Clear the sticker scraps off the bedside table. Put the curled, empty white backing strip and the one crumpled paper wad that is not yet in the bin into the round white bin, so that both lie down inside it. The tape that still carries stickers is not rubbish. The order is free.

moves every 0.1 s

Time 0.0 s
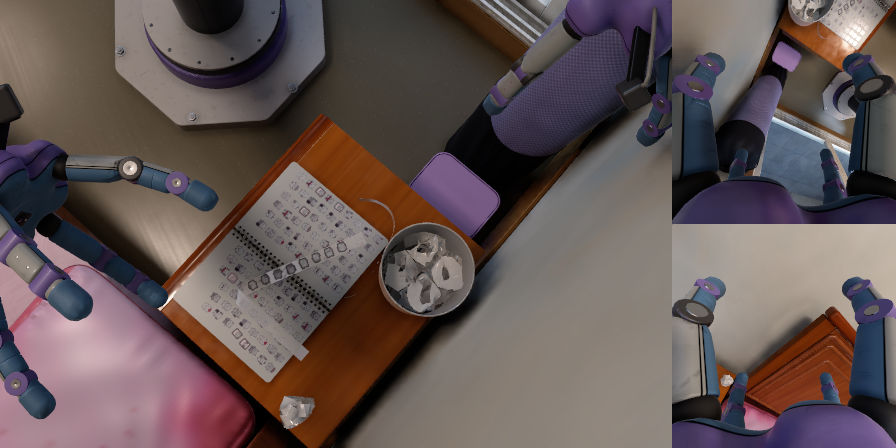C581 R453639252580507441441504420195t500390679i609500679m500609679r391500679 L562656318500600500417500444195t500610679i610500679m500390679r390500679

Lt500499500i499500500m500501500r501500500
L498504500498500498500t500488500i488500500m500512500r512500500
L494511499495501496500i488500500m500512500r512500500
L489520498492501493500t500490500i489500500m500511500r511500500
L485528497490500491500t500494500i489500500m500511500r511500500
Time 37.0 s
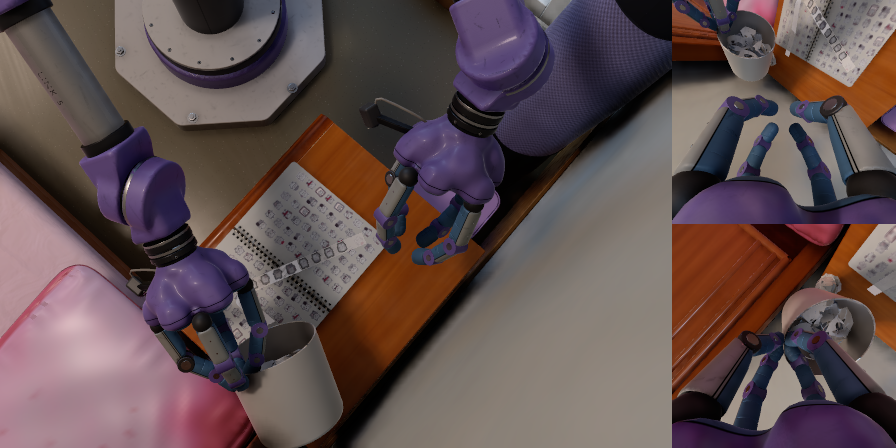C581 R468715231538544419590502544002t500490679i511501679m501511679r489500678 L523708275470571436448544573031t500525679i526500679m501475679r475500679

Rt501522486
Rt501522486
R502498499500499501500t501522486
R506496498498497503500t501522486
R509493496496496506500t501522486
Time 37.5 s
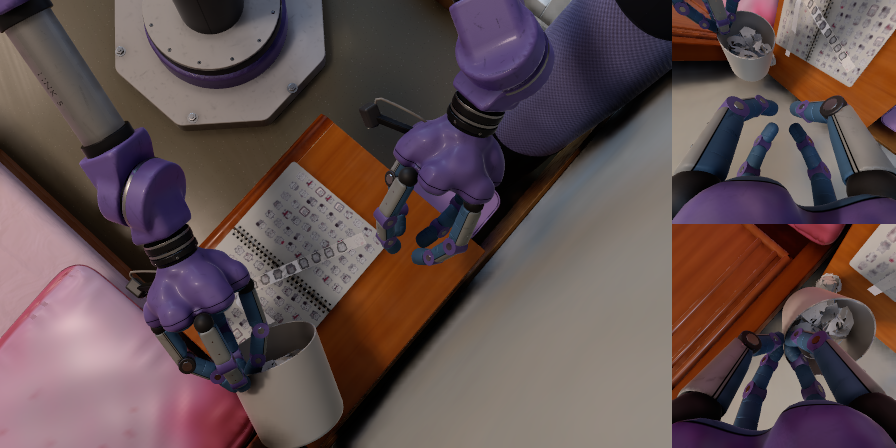C581 R469714230539544419589505545002t500490679i511501679m501511679r489500678 L523708275470571436448544573031t500525679i526500679m501475679r475500679

R511491495495494508500t502525483i461493468m498462470r532502476
R512490495494493509500t502528480i458493463m498458465r536502472
R512490495494492510500t502531477i454494458m498455460r539502467
R513491496494492511500t502530478i455494459
R512493496494492512500t502530478
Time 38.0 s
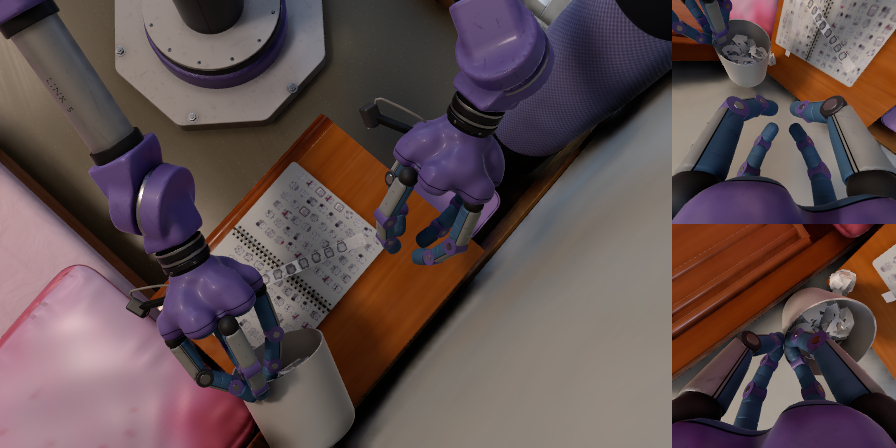C581 R475709228541543420580525555001t500490679i511501679m501511679r490500678 L523708275470571436448544573031t500525679i526500679m501475679r475500679

R511495497495492512500t502530478
R509496497495492512500t502530478
R509496498495492512500t502530478r539502468
R508498499496492511500t502530478
R507499499497493510500t502530478
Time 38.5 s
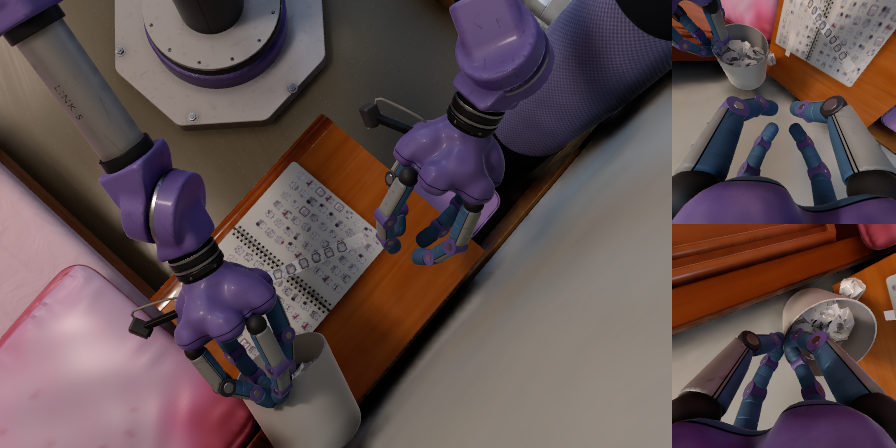C581 R480707227543545422564546562001t500490679i511501679m501511679r490500678 L523708275470571436448544573031t500525679i526500679m501475679r475500679

R505500500497494508500t502530478
R504499500498496506500t502530478
Rt502530478
Rt502530478
Rt502530478
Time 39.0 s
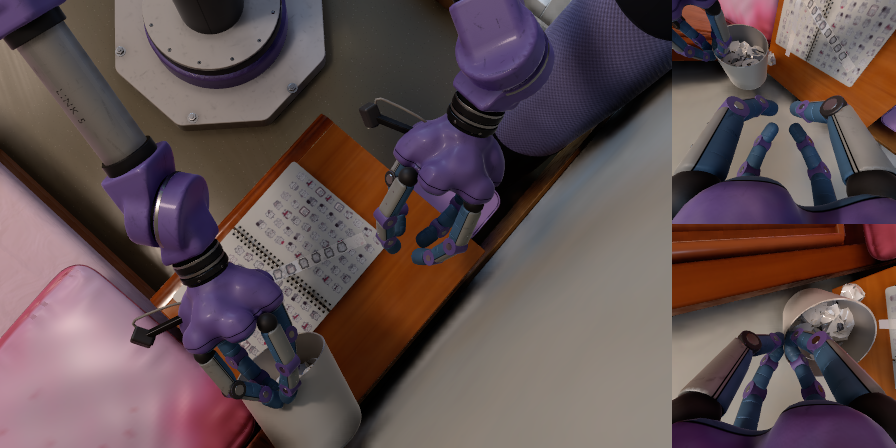C581 R482708227544547423555553564001t500490679i511501679m501511679r490500678 L523708275470571436448544573031t500525679i526500679m501475679r475500679

Rt502530478
R499500500t502530478m498456461
R499502501499499501500t502530478
R498504502t502530478
R497505503499499502500t502530478
R497505504499499502500t502530478
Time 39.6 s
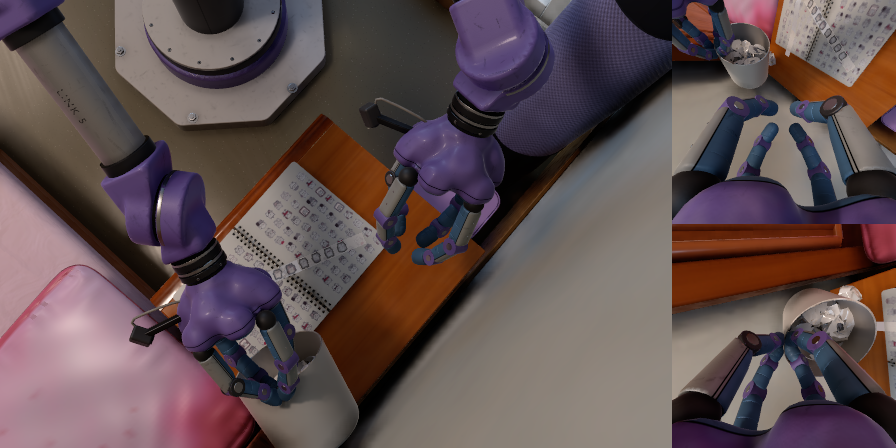C581 R481709227544547423554555564001t500490679i511501679m501511679r490500678 L523708275470571436448544573031t500525679i526500679m501475679r475500679

R497505504499499502500t502530478
R497505503499499502500t502530478
R497505503t502530477i454493458
R498503502500500501500t502530477
R499501500500500501500t502530477
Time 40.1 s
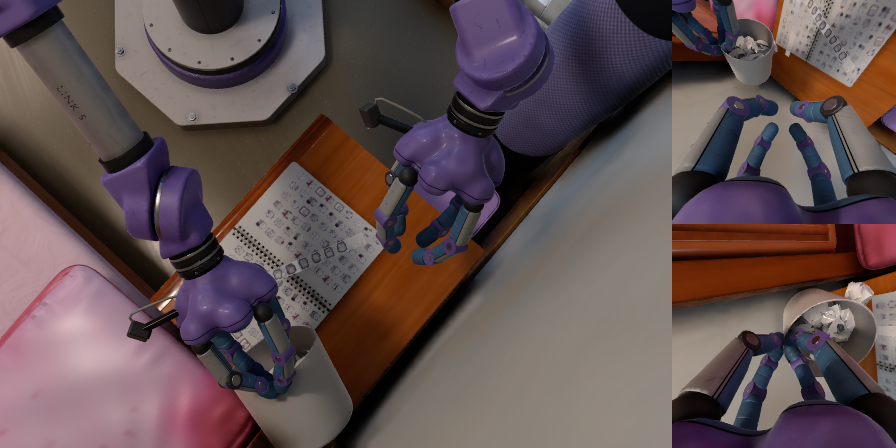C581 R480711229544547423551557564001t500490679i511501679m501511679r490500678 L523708275470571436448544573031t500525679i526500679m501475679r475500679

Rt502530478
Rt502530478
Rt502530478
Rt502530478
Rt502530478
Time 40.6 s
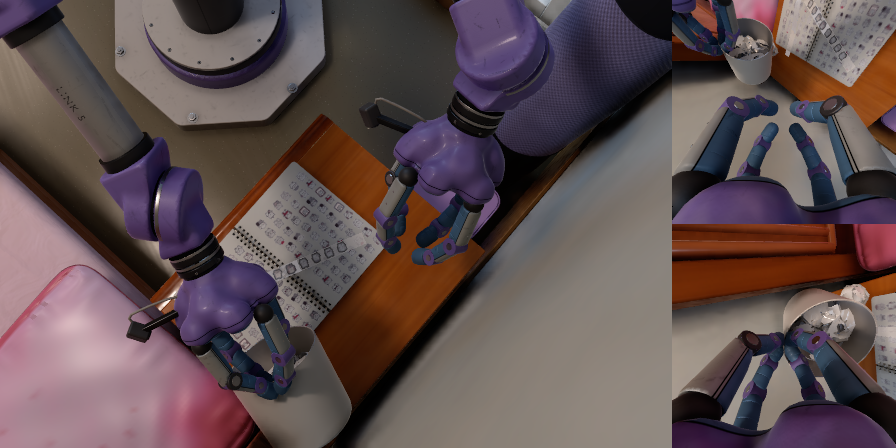C581 R479711229543547423551557564001t500490679i511501679m501511679r490500678 L523708275470571436448544573031t500525679i526500679m501475679r475500679

Rt502530478
Rt502530478
Rt502530478
Rt502530478r538502468
Rt502530478
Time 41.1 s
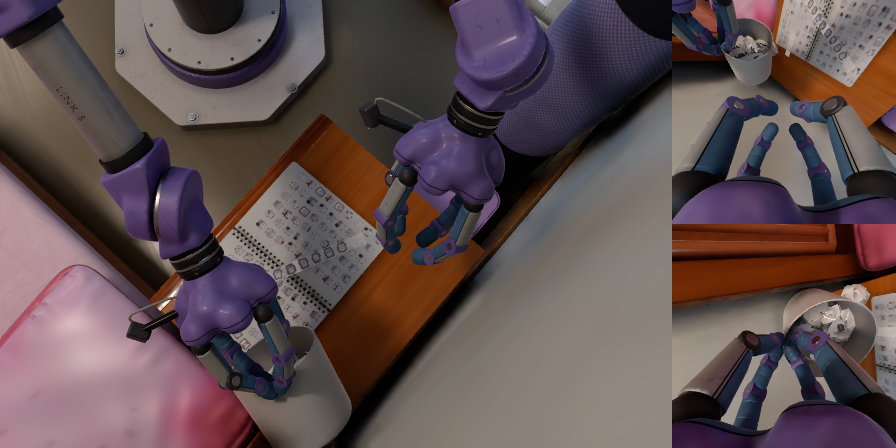C581 R479711229543547423551557564001t500490679i511501679m501511679r490500678 L523708275470571436448544573031t500525679i526500679m501475679r475500679

Rt502530478
Rt502530478
R499500502500502497500t502530478
R497500504500505492500t502530478
R496500506500507489500t502530478
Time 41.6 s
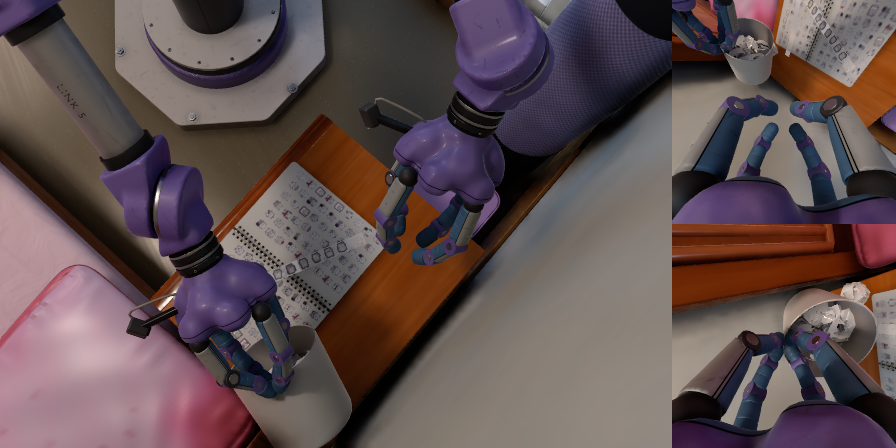C581 R479711230543546422556555563001t500490679i511501679m501511679r490500678 L523708275470571436448544573031t500525679i526500679m501475679r475500679

R495500505499508488500t502530478
R495501505499507489500t502530478
R495500505500506490500t502530478
R494500505500506490500t502530478
R492502507499506489500t502530478
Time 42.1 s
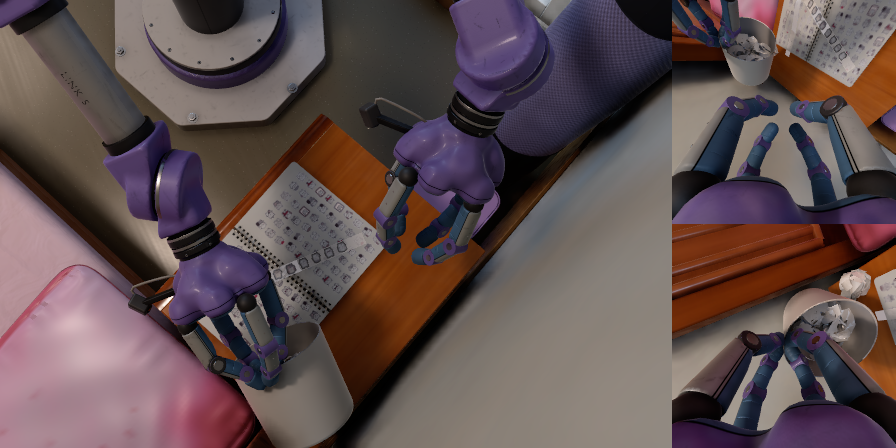C581 R476711232541537417572542555001t500490679i511501679m501511679r490500678 L523708275470571436448544573031t500525679i526500679m501475679r475500679

R491502506499505489500t502530478
R490502506500505489500t502530478
R487503509499506488500t502530478
R481505514498506485500t502530478
R474505515497507484500t502530478
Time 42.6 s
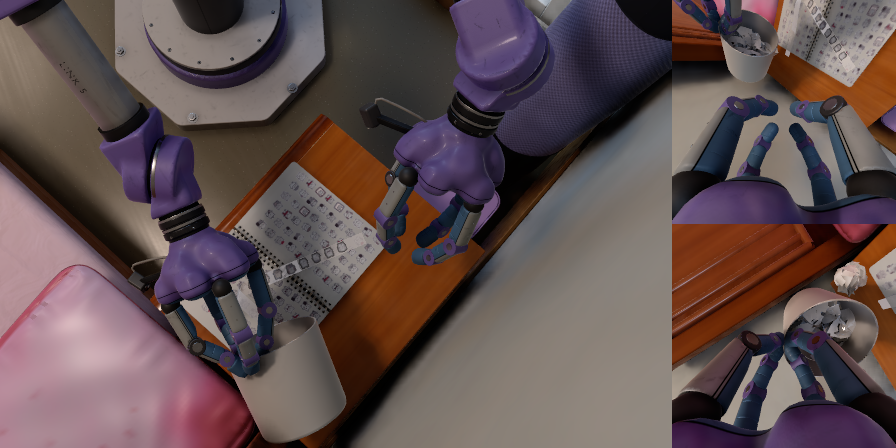C581 R470713236540527412585525546001t500490679i511501679m501511679r490500678 L523708275470571436448544573031t500525679i526500679m501475679r475500679

R469503509498507487500t502530478
R471499500499507493500t502530478r538502469
R475497497501506498500t502530478
R480497495502505501500t502530478
R483500496502504503500t502530478
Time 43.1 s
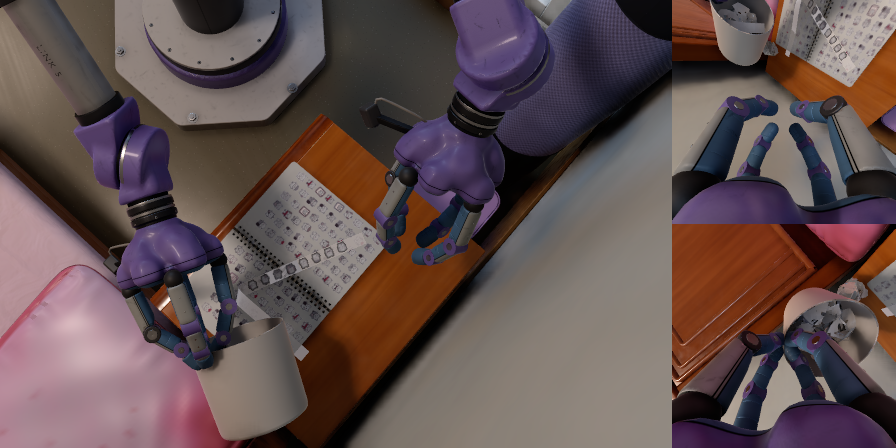C581 R455713237532524408592515536001t500490679i511501679m501511679r490500678 L523708275470571436448544573031t500525679i526500679m501475679r475500679

R486503496501504505500t502530478
R489506498499504506500t502530478i454492458
R492507498499504505500t502530478
R494508498499503504500t502530478
R497505498499502503500t502530478
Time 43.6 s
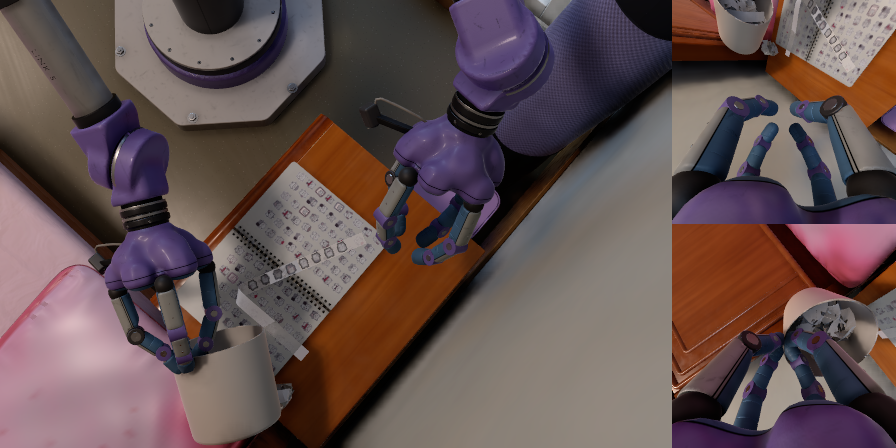C581 R450716235524526407592523530001t500490679i511501679m501511679r490500678 L523708275470571436448544573031t500525679i526500679m501475679r475500679

R499503499499501502500t502530478
Rt502530478
Rt502530478
Rt502530478
Rt502530478
Rt502530478
R500500500500501500500t502530478
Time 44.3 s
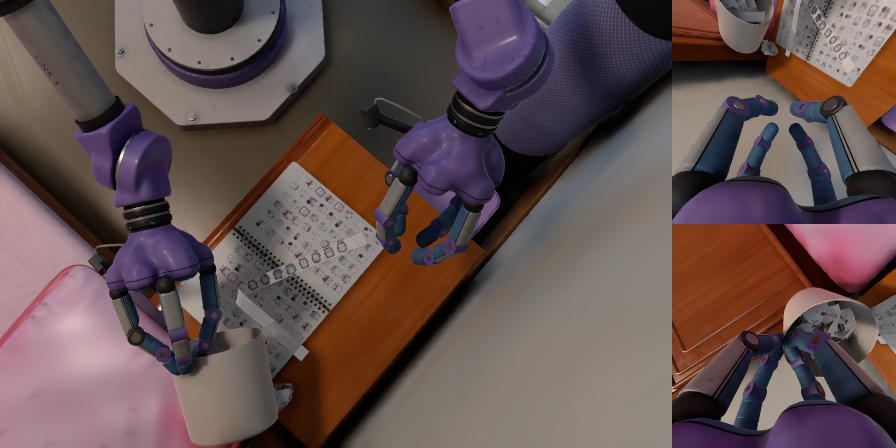C581 R449717235523526406592525529001t500490679i511501679m501511679r490500678 L523708275470571436448544573031t500525679i526500679m501475679r475500679

R501501500501501500500t502530478
R502504500502501500500t502530478
R502506500504502500500t502530478
R504506500504502499500t502530478
R505505501504502498500t502530478
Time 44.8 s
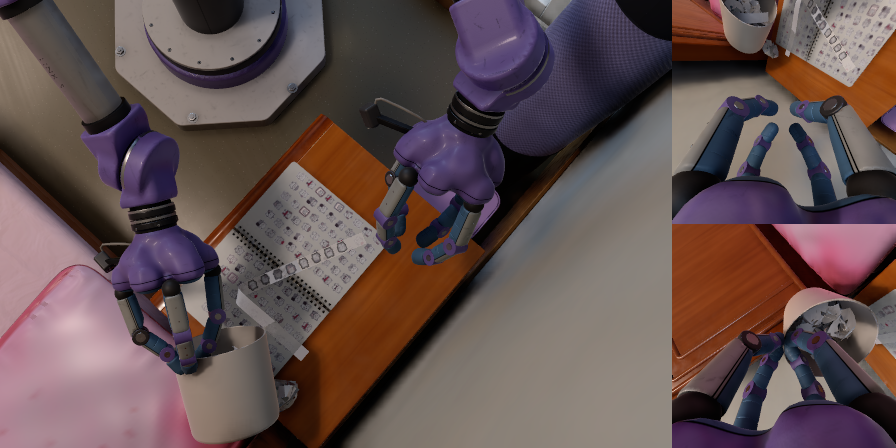C581 R450719235521530407593524528001t500490679i511501679m501511679r490500678 L523708275470571436448544573031t500525679i526500679m501475679r475500679

R506503501503501496500t502530478
R507502502503501494500t502530477i454492457
R508501501503500493500t502530477
R508501501503500493500t502530477
R507501501503500494500t502530478
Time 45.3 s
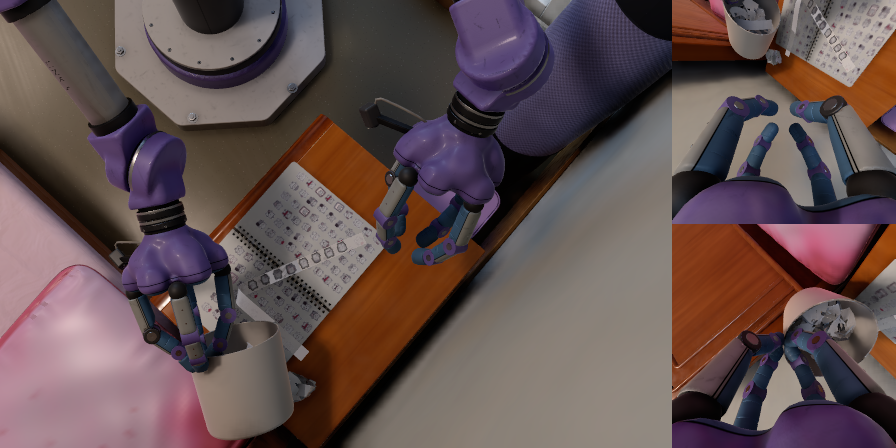C581 R454721236522534409595513528001t500490679i511501679m501511679r490500678 L523708275470571436448544573031t500525679i526500679m501475679r475500679

R506501501503500494500t502530478
R505500501502500496500t502530477
R503501502501500497500t502530477
R502500501t502530477m497456461
Rt502530477
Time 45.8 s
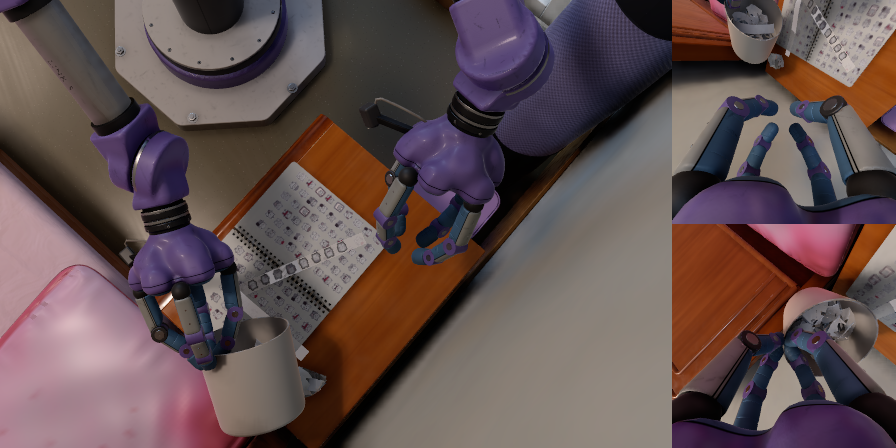C581 R456721236525535410596505528001t500490679i511501679m501511679r490500678 L523708275470571436448544573031t500525679i526500679m501475679r475500679

Rt502530477r538503469
Rt503530477
Rt503530478
R501499500500500499500t503530478
R504499500501500498500t503530478
R506499500502500497500t503530477
R507499500502499496500t503530477
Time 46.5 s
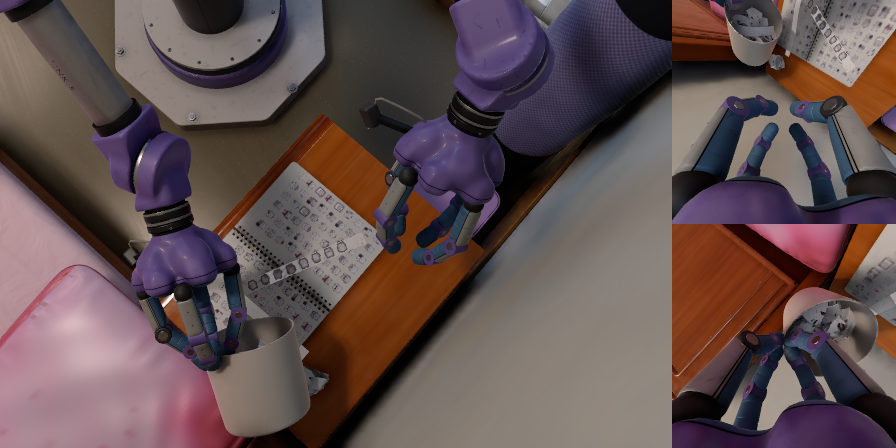C581 R458721236526536410596502528001t500490679i511501679m501511679r490500678 L523708275470571436448544573031t500525679i526500679m501475679r475500679

R508499500502499496500t503530478
R510498499502499496500t503530478
R513497497504498496500t503530478
R515496494506498497500t503530478
R515494490507499499500t503530478
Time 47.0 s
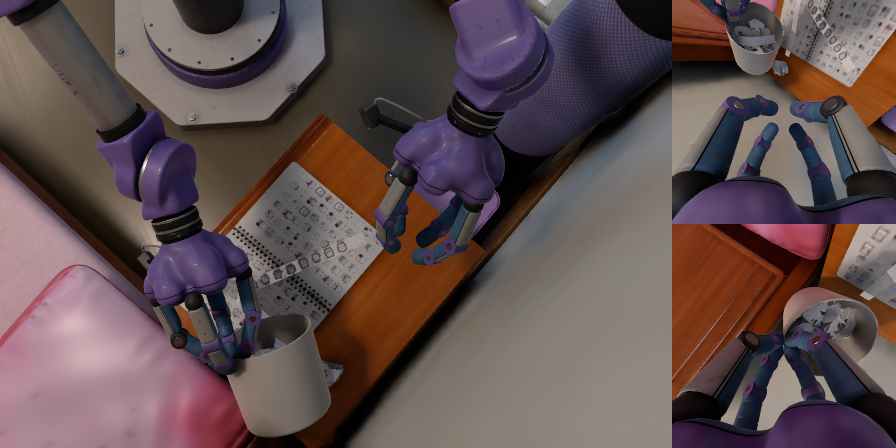C581 R464720235530541414595494531001t500490679i511501679m501511679r490500678 L523708275470571436448544573031t500525679i526500679m501475679r475500679

R513496487509499500500t503530478
R509498488511499501500t503530478m497456462
R507499490510499501500t503530478
R509498495508499500500t503530478
R509498497507500501500t503530478
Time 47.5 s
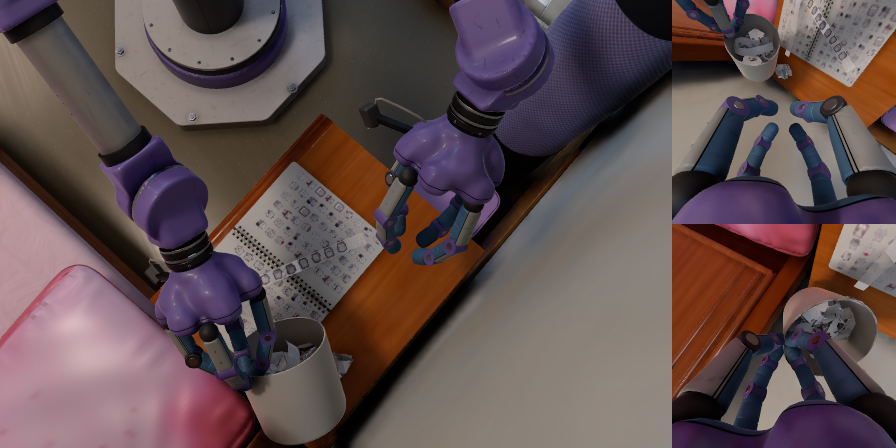C581 R470719230531554422595491531001t500490679i511501679m501511679r490500678 L523708275470571436448544573031t500525679i526500679m501475679r475500679

R510498501506500501500t503530478
R509497501505500500500t503530478
R507498502504499500500t503530478
R505497501503499500500t503530478
R503498502t503530478
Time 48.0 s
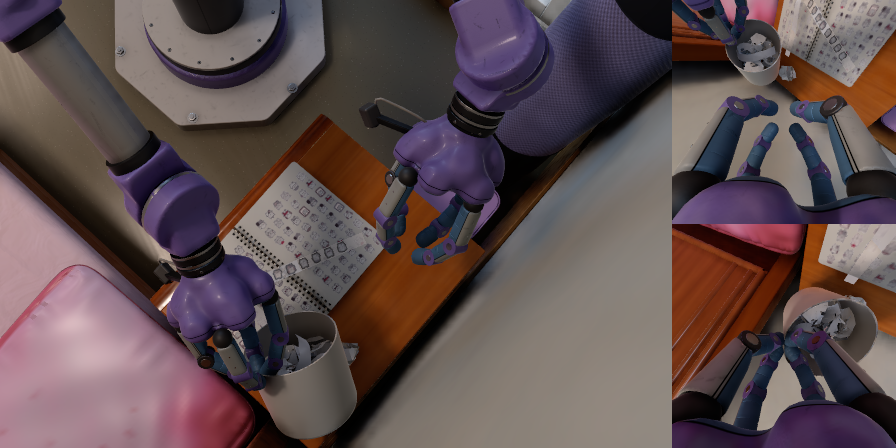C581 R473718231530560426595489530001t500490679i511501679m501511679r490500678 L523708275470571436448544573031t500525679i526500679m501475679r475500679

R502499501t503530478
R501500500t503530478
R500501500501500500500t503530478
Rt503530478
Rt503530478
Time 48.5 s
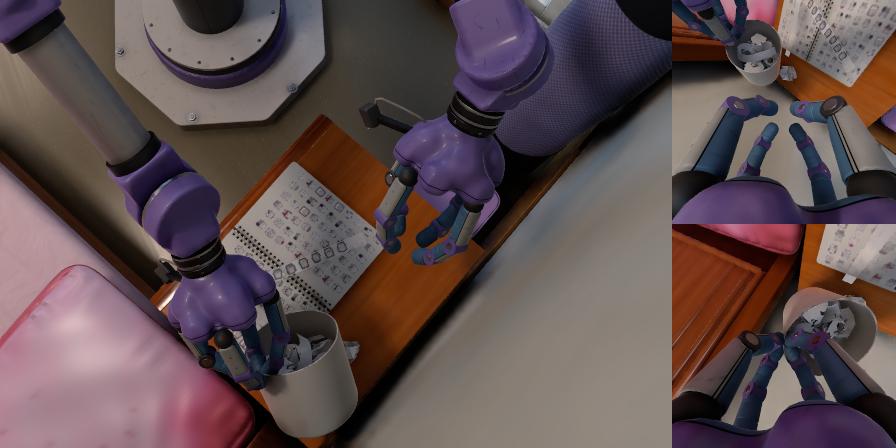C581 R474718231530561427595489530001t500490679i511501679m501511679r490500678 L523708275470571436448544573031t500525679i526500679m501475679r475500679

Rt503530478
Rt503530478
R499501500500500499500t503530478
R498503501499501497500t503530478
R498505503499501496500t503530478
R499506505499502497500t503530478
